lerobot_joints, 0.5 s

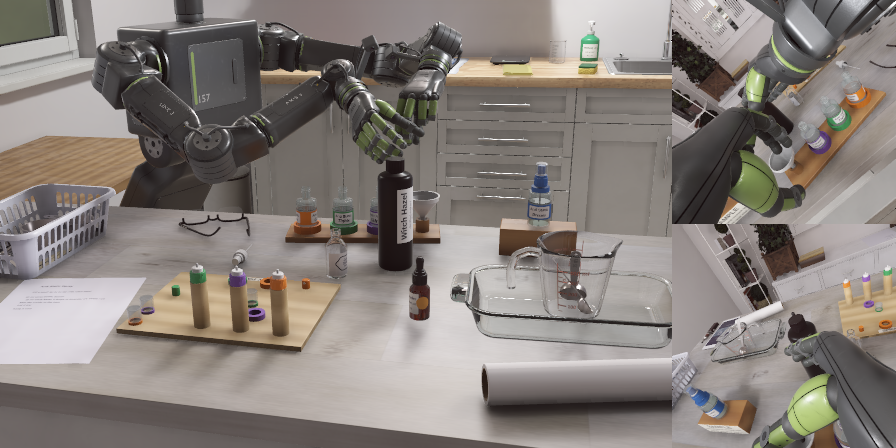R joints 63 6 -59 89 -10 -102 139, 640 -39 191, 83 25 -50, 29 -96 -1, 96, tips 15 -12 123, 21 106 124, 4 106 125, -13 107 122, -28 104 102. L joints 79 29 -63 72 104 -68 -40, 577 58 167, 5 -20 -98, -23 95 -21, 45, tips 15 -16 124, 24 -77 125, 6 -77 125, -10 -41 66, -21 -39 60. Torso joints 420. Base. Camera 1431 -1203 512, -61 73 -32, 77 63 -3
{"right_j1.pos": 63.0, "right_j2.pos": 5.9, "right_j3.pos": -58.8, "right_j4.pos": 89.5, "right_j5.pos": -9.6, "right_j6.pos": -102.4, "right_j7.pos": 139.4, "right_grip.pos": 100, "right_thumb_x.pos": 15.0, "right_thumb_y.pos": -12.0, "right_thumb_z.pos": 123.1, "right_index_x.pos": 21.0, "right_index_y.pos": 105.7, "right_index_z.pos": 124.2, "right_middle_x.pos": 4.2, "right_middle_y.pos": 106.3, "right_middle_z.pos": 125.4, "right_ring_x.pos": -12.7, "right_ring_y.pos": 106.8, "right_ring_z.pos": 121.8, "right_little_x.pos": -28.0, "right_little_y.pos": 104.5, "right_little_z.pos": 102.1, "left_j1.pos": 79.2, "left_j2.pos": 29.3, "left_j3.pos": -62.6, "left_j4.pos": 71.8, "left_j5.pos": 104.0, "left_j6.pos": -68.5, "left_j7.pos": -40.2, "left_grip.pos": 47, "left_thumb_x.pos": 15.2, "left_thumb_y.pos": -16.3, "left_thumb_z.pos": 124.2, "left_index_x.pos": 23.6, "left_index_y.pos": -76.7, "left_index_z.pos": 125.3, "left_middle_x.pos": 6.4, "left_middle_y.pos": -76.7, "left_middle_z.pos": 125.3, "left_ring_x.pos": -9.8, "left_ring_y.pos": -40.6, "left_ring_z.pos": 66.1, "left_little_x.pos": -21.4, "left_little_y.pos": -39.2, "left_little_z.pos": 59.7, "t1.pos": 420.1, "forward.pos": 0.0, "left.pos": 0.0, "turn_left.pos": 0.0}

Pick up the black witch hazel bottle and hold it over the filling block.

{"right_j1.pos": 63.0, "right_j2.pos": 6.0, "right_j3.pos": -58.8, "right_j4.pos": 89.6, "right_j5.pos": -9.6, "right_j6.pos": -102.4, "right_j7.pos": 139.4, "right_grip.pos": 100, "right_thumb_x.pos": 15.0, "right_thumb_y.pos": -15.0, "right_thumb_z.pos": 122.1, "right_index_x.pos": 21.1, "right_index_y.pos": 105.8, "right_index_z.pos": 123.8, "right_middle_x.pos": 4.1, "right_middle_y.pos": 106.5, "right_middle_z.pos": 125.4, "right_ring_x.pos": -12.9, "right_ring_y.pos": 106.8, "right_ring_z.pos": 121.8, "right_little_x.pos": -28.0, "right_little_y.pos": 104.4, "right_little_z.pos": 102.7, "left_j1.pos": 79.3, "left_j2.pos": 29.1, "left_j3.pos": -62.7, "left_j4.pos": 71.7, "left_j5.pos": 103.9, "left_j6.pos": -68.6, "left_j7.pos": -39.9, "left_grip.pos": 48, "left_thumb_x.pos": 15.1, "left_thumb_y.pos": -17.0, "left_thumb_z.pos": 124.5, "left_index_x.pos": 23.6, "left_index_y.pos": -76.8, "left_index_z.pos": 125.3, "left_middle_x.pos": 6.3, "left_middle_y.pos": -78.7, "left_middle_z.pos": 125.3, "left_ring_x.pos": -9.9, "left_ring_y.pos": -40.9, "left_ring_z.pos": 66.2, "left_little_x.pos": -21.1, "left_little_y.pos": -38.5, "left_little_z.pos": 59.8, "t1.pos": 420.2, "forward.pos": 34.1, "left.pos": 61.5, "turn_left.pos": -14.0}
